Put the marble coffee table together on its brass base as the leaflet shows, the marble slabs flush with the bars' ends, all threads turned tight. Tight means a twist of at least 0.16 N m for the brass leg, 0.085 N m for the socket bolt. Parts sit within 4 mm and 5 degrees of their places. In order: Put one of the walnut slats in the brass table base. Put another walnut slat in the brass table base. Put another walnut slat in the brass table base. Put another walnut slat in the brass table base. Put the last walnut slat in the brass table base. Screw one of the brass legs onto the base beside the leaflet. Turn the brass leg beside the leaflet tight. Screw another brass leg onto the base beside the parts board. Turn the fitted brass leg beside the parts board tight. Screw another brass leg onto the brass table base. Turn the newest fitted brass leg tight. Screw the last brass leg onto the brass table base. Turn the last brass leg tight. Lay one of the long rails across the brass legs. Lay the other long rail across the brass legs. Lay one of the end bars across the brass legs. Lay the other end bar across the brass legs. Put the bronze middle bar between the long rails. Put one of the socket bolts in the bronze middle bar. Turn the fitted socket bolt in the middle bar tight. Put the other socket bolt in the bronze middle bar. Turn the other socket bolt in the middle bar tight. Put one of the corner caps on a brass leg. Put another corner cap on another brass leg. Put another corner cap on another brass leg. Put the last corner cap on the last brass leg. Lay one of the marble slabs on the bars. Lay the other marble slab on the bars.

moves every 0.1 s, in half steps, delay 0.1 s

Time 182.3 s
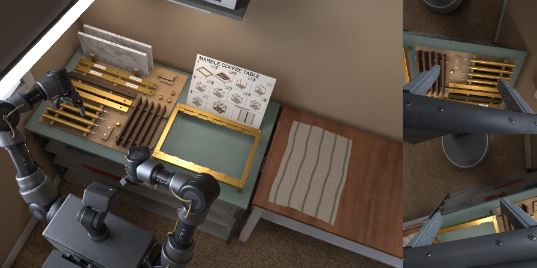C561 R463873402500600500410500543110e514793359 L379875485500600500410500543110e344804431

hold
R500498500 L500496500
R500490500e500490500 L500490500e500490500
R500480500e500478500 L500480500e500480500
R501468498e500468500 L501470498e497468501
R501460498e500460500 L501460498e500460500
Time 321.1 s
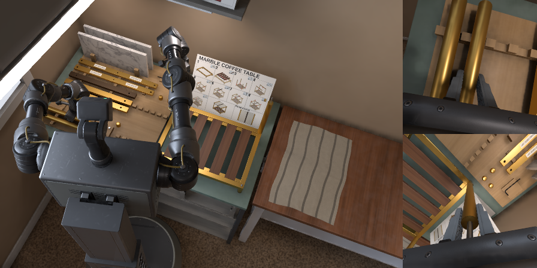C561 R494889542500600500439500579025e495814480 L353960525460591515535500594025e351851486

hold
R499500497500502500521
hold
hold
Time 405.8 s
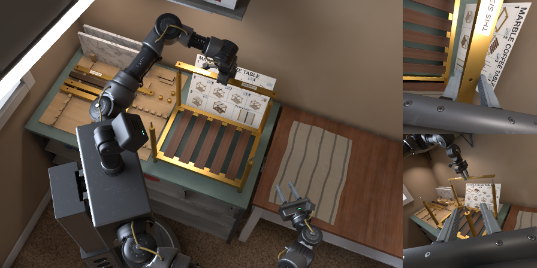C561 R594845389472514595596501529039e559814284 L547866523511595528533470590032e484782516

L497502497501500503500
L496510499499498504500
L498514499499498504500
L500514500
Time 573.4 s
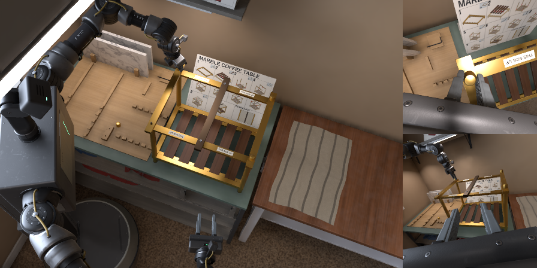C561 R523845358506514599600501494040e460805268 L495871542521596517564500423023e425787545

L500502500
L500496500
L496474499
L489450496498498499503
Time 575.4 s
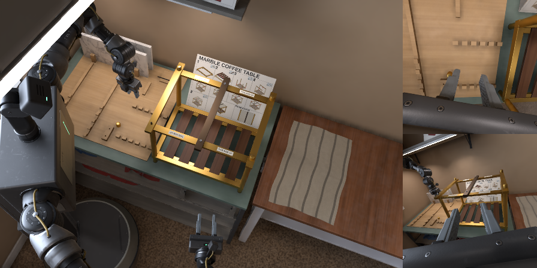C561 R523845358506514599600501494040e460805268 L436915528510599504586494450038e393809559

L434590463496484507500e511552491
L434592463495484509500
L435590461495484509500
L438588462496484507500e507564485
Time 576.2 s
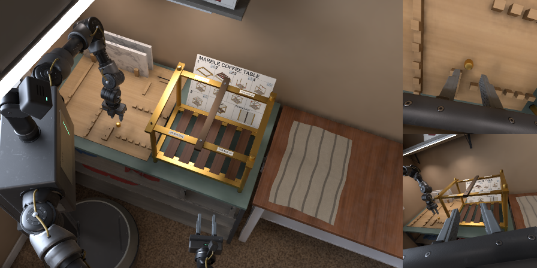C561 R523845358506514599600501494040e460805268 L416946516501600500594500465038e397829555

hold
hold
hold
L500518500
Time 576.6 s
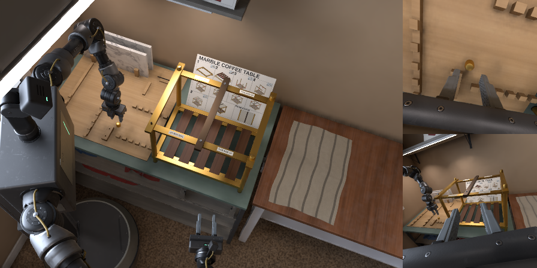C561 R523845358506514599600501494040e460805268 L416947516500600500594500465038e397830555

L502538501
L501556503
L499560502497500501500
L497552501
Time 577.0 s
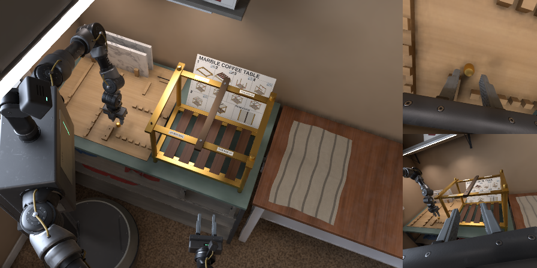C561 R523845358506514599600501494040e460805268 L416956516500600500594500465038e400836552

L500538500
L500518500
hold
L500500500
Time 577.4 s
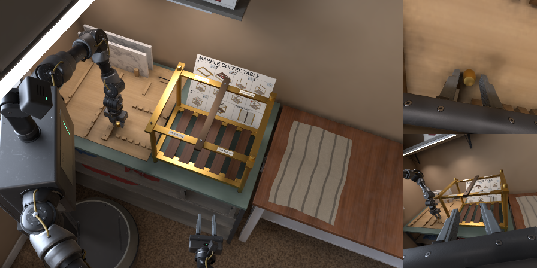C561 R523845358506514599600501494040e460805268 L416961516500600499594500465038e401840550

L500500500500500500462
hold
L500500500
hold
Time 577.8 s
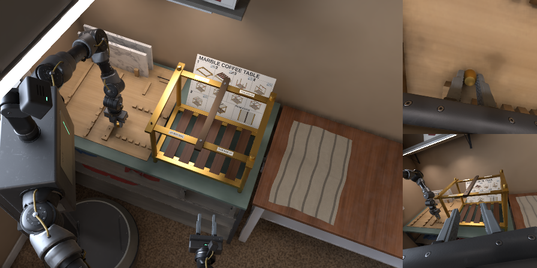C561 R523845358506514599600501494040e460805268 L416962516500600499594500465023e401840550

hold
hold
L500474500
L500444500
L507412498500504500500e485440527
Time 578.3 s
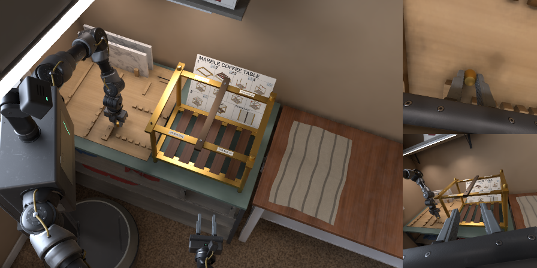C561 R523845358506514599600501494040e460805268 L416956516500600499594500465023e399836552

L511396491498512499500e490434524
L529392480496526501500
L544398472495540503500
L554402467494550505500
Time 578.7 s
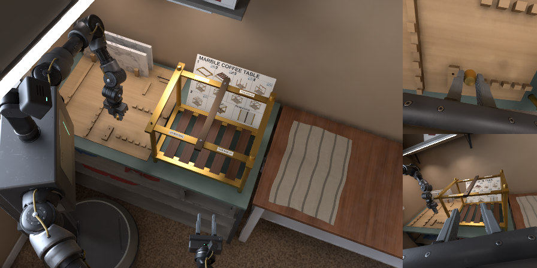C561 R523844358506514599600501494040e460806268 L421935513500600497587499450023e399824556

L555402465494550505500
L554400462494550505500
L552402462494550505500
L552402462494550505500e560448483
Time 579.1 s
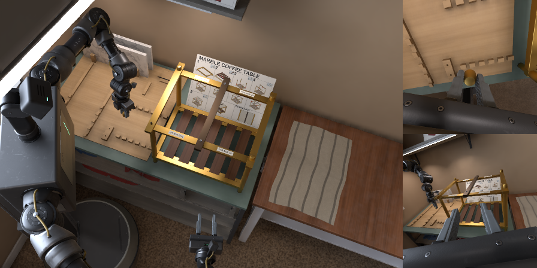C561 R523845358506514599600501494040e460806268 L431918506496600494568498426023e405817555

L550402461494548505500e560438481
L552400460495548503500
L550402459497548503500
L550402455497548501500e564426463
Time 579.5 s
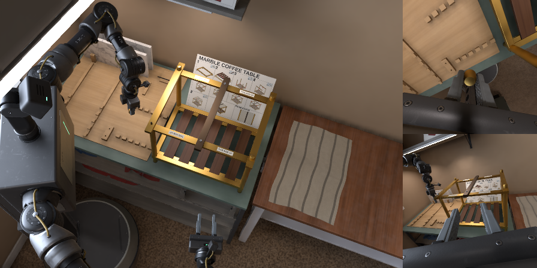C561 R523845358506514599600501494040e460805268 L441898499492599492540496408023e417806552

L547402450498548499500e564412455
L544406447501546498500e558414453
L543408442501546498500e555408444
L545416436501546496500e553412437
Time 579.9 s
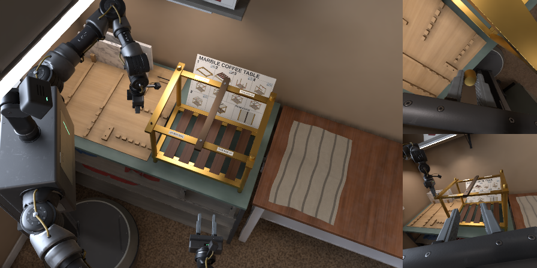C561 R523845358506514599600501494040e460805268 L450879488491599495508496400023e429790543

L550420432502546492500e553422431
L554432427503542490500e552440426
L559446424503538490500e551450422
L550482440502528492500
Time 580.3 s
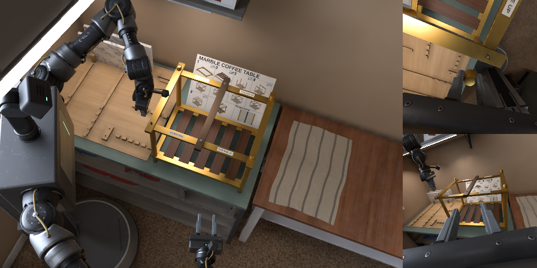C561 R523845358506514599600501494040e460805268 L462862472496600499473498404023e442771525

L533512462502518494500
L515520486499508496500
L504510499
hold
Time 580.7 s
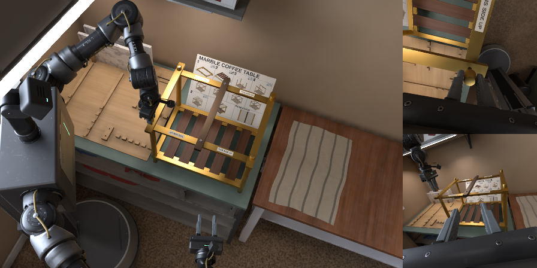C561 R523845358506514599600501494040e460805268 L467864467498600500465500406023e447772519

hold
hold
L499506496
L499514497501502498500
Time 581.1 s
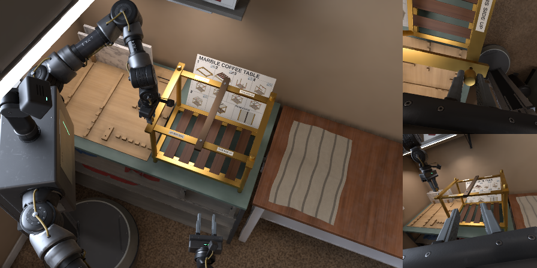C561 R523845358506514599600501494040e460805268 L467864467499600500466500406023e447772520

L498518499
L497518501
L497518501
L498518499
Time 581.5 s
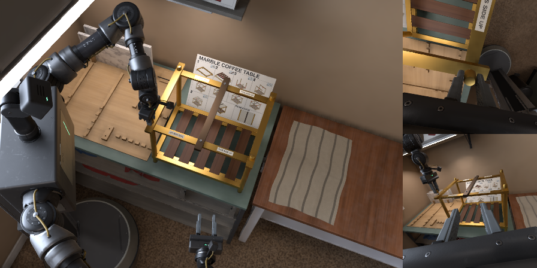C561 R523845358506514599600501494040e460805268 L466868467499600500465500406023e448775520

L501516498
L501516498
hold
hold
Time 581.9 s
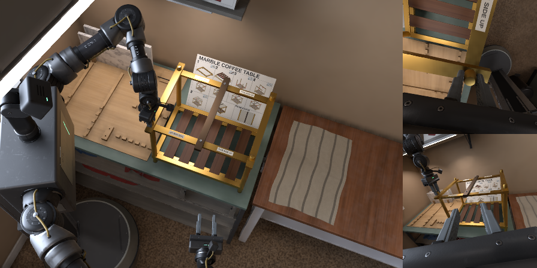C561 R523845358506514599600501494040e460805268 L466871467499600500465500406023e449778519

hold
hold
L498500499500500500512
hold
hold
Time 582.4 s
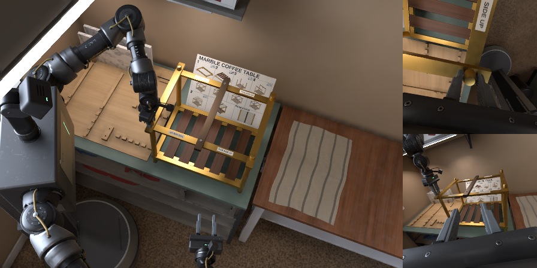C561 R523845358506514599600501494040e460805268 L466872467500600500465500406033e449778519

hold
L499496502
L499474502
L500452506500496500500
L494456534498476499500
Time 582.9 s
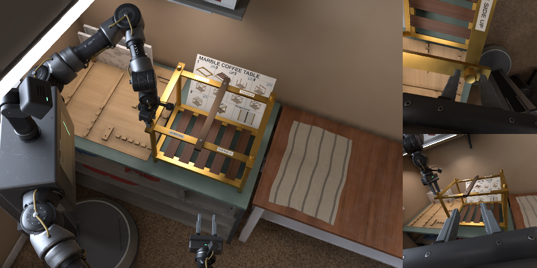C561 R523845358506514599600501494040e460805268 L466867467500600500465500406035e447774520

L485482569496452501500
L481510597495436503500e430518585
L479530609493430502500e423534585
L480538611493426502500e415540587
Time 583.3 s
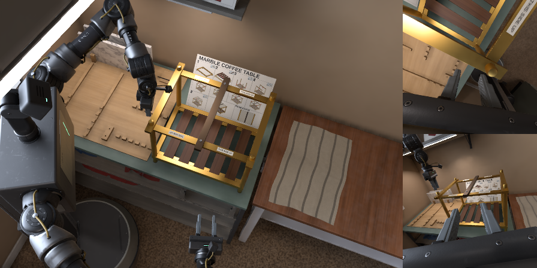C561 R523845358506514599600501494040e460805268 L464866481499600497498497400035e438775531

L480538607493426502500e414546576
L480536605495428503500e412542567
L480536605495428503500e410542560
L482538605495426503500e416540549
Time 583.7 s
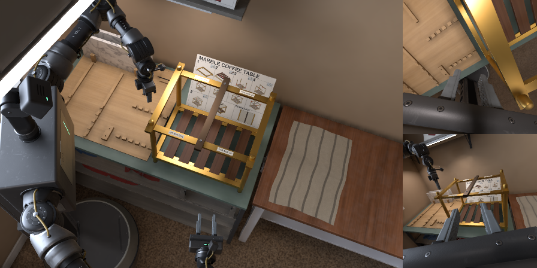C561 R523845358506514599600501494040e460805268 L460874503501600492548493412035e421784547

L481538607495426503500e416538543
L481538607496428501500e420536534
L481538607494428500500e420534530
L481536607494428500500
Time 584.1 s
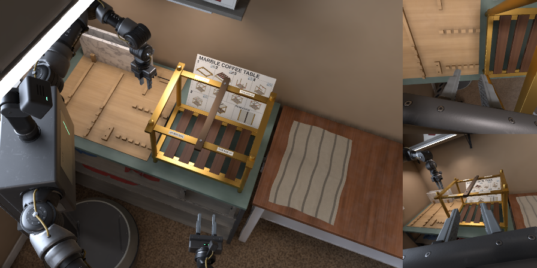C561 R523845358506514599600501494040e460805268 L456881525504599489585491448035e404792556

L482536605495428503500
L484536606495428503500
L484536606495428503500
L483538610495426503500
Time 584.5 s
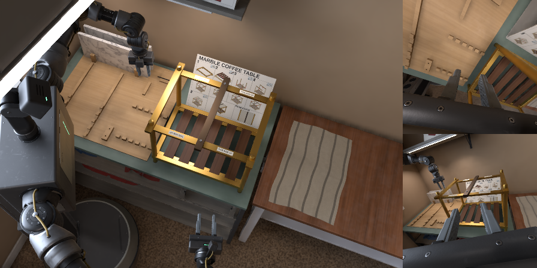C561 R523845358506514599600501494040e460805268 L452890549509599487600491504035e389799560

L483538608496428501500
L481538609496428501500
L481536607496428501500
L483536608495426503500
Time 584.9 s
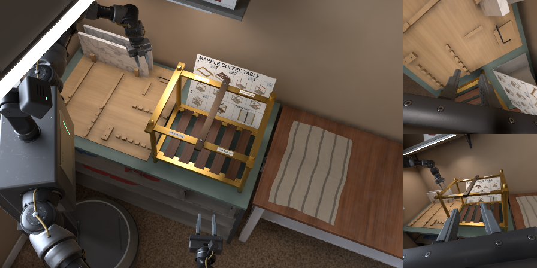C561 R523845358506514599600501494040e460805268 L449897569513598489588494547035e386802561

L485536608495426503500e526514498
L486538607496428501500e531516493
L485538602496432501500
L485544575496450501500
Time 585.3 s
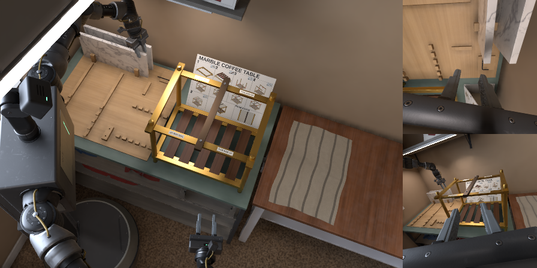C561 R523845358506514599600501494040e460805268 L445904591517598492553498585035e390806560

L490544547498468499500
L496530520500486500500
L499512504
hold
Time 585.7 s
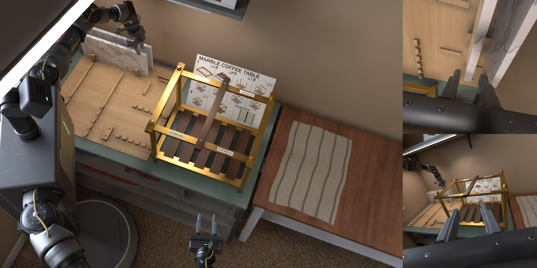C561 R523845358506514599600501494040e460805268 L443912600518598494535500594035e397812558

hold
hold
L502520501
L501544503
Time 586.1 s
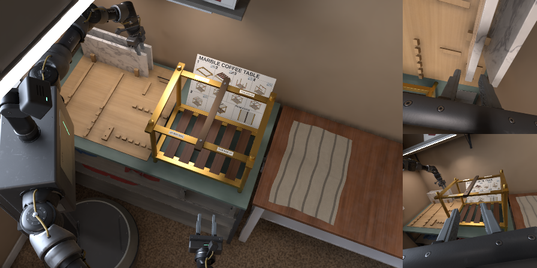C561 R523845358506514599600501494040e460805268 L443912599518598494535499594035e397813558

L499566502499500502500
L501570503
L500562500501500503500
L500544500
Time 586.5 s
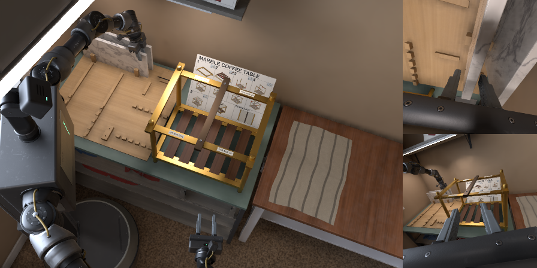C561 R523845358506514599600501494040e460805268 L444926600516598494535500594035e404824554

L500522500
hold
hold
L500498500500500500465
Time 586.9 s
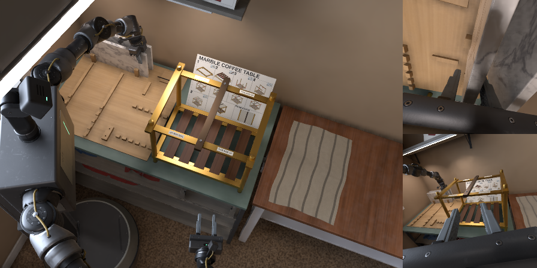C561 R523845358506514599600501494040e460805268 L444929600516599494535500594035e405827553

L500500500
hold
hold
hold
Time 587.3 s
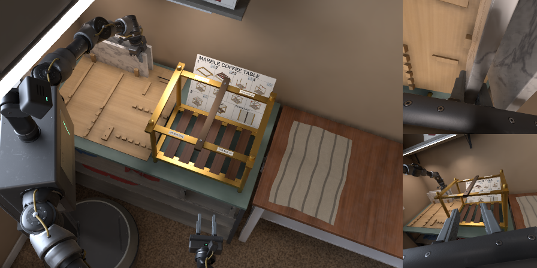C561 R523845358506514599600501494040e460805268 L444929600516599494535500594016e405827553

hold
L497486501499500496500
L495472503498500493500
L494456505497500489500
L497440501496500486500
L510428495495500482500
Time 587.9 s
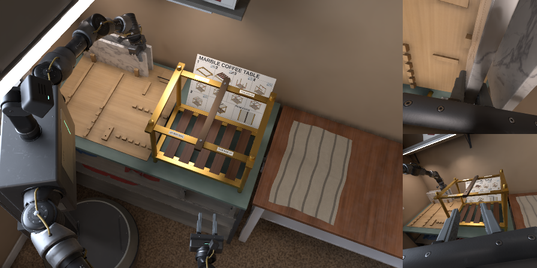C561 R524845359506514599600501494040e460805268 L443926600519598492535501594016e399822556

L526420489494500479500
L540418485494500477500
L545418483494500477500
L541408483494500477500
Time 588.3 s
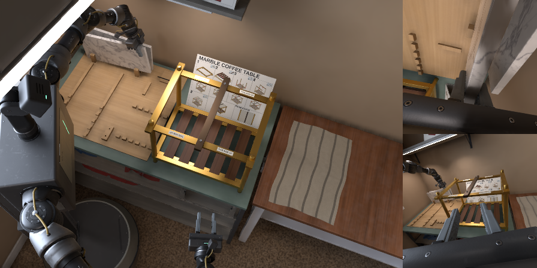C561 R523844359506514599600501494040e460805268 L446914599530595488535500594016e392815559

L538410485493500477500
L531422487495500482500
L525442487498502487500
L516460490498502493500
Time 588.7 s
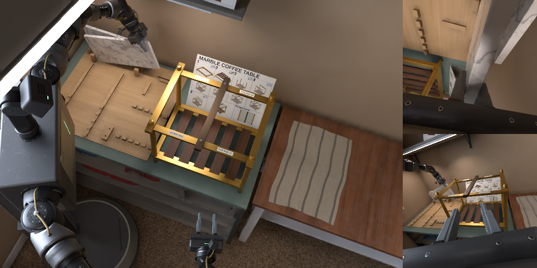C561 R523844359506514599600501494040e460805268 L453903597542589484534500594016e387811560

L508474494
L504480495
hold
hold
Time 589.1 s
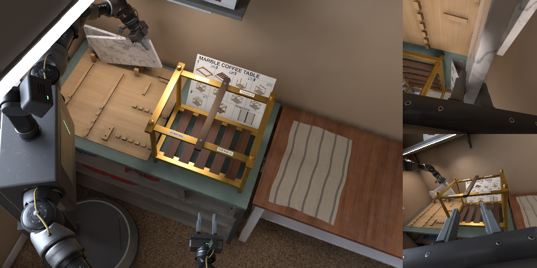C561 R523845359506514599600501494040e460805268 L455900596545588483535501594016e386811560

L492480479502506501500
L485480462502514501500
L473480444502522501500
L464480434500528500500
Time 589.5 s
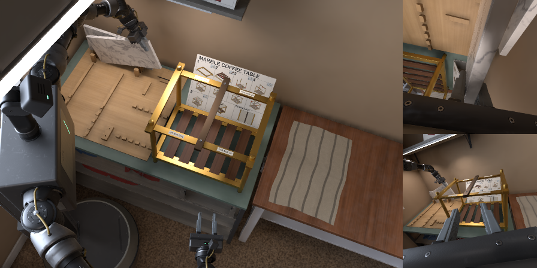C561 R523845359506514599600501494040e460805268 L452900592544588480540500592016e381809561

L458480426500532500500
L460486427501530503500
L475504432505526506500
L494526437509520511500
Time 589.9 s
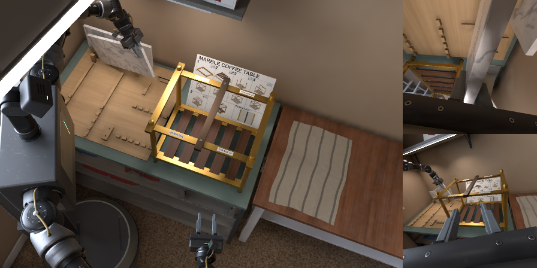C561 R523844359506514599600501494040e460805268 L445900579539588473558500582016e373808561

L514542448512512516500e538504499
L526550462514504517500e557508499
L532550470514500517500e566512495
L527546473512502514500e565514493
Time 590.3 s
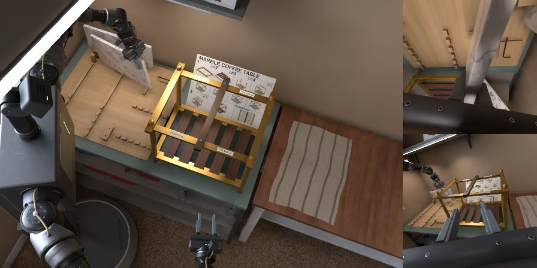C561 R523845359506514599600501494040e460805268 L447910570528593477563500578016e380809561

L519530479509502511500
L514518481506502508500
L512514483506502506500
L513512485508500507500
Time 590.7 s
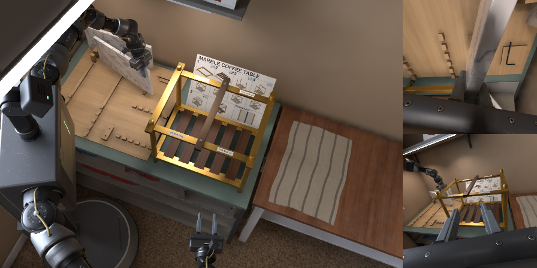C561 R523845359506514599600501494040e460805268 L452921566518597485563500578016e394813559

L513510485508500509500
L513520485506502508514
L510514488
hold
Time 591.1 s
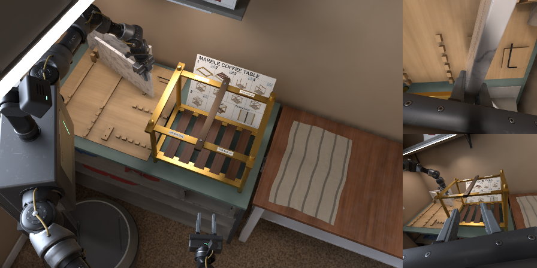C561 R523844359506514599600501494040e460805268 L454925565514598490562499578016e399815557

hold
L489502503499500502500
L474506517501500503500
L458508533503500505500
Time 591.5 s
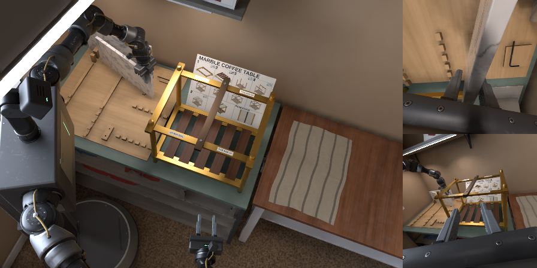C561 R523845358506514599600501494040e460805268 L455925564513599490563500577030e400816557

L439512548505500506500
L428512557506500508500
L420512563508500509500
L419514565508500509500
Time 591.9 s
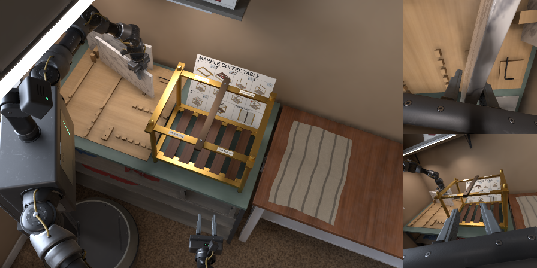C561 R523845358506514599600501494040e460805268 L442928574508599493563500578030e394816559

L421514566508500509500
L422514564508500509500
L433510555506500508500
L447508542506500506500
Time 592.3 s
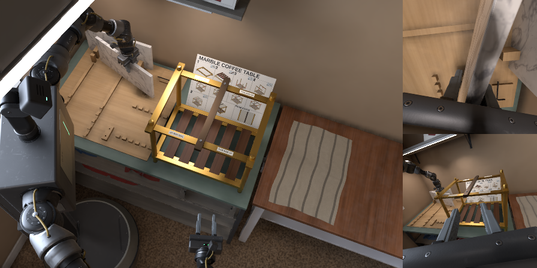C561 R523845358506514599600501494040e460805268 L426931587503600498563500577030e389817559

L472504523
hold
hold
L500498500499500502470
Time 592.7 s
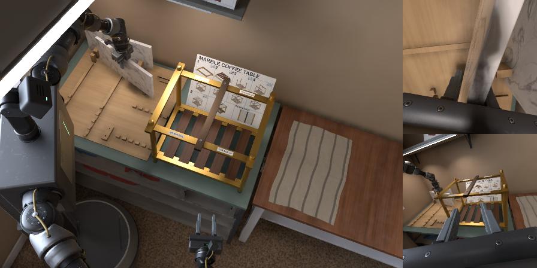C561 R523845358506514599600501494040e460805268 L421932591501600500563499577030e388818559

hold
L502500501500500500500
hold
hold
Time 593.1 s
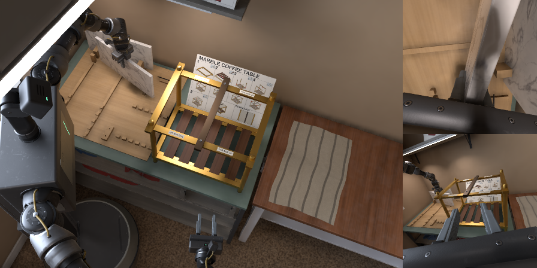C561 R523845358506514599600501494040e460805268 L421931591500600500563500577016e389818559

hold
L495502494506502495500
L491504489511502491500
L485504481517502484500
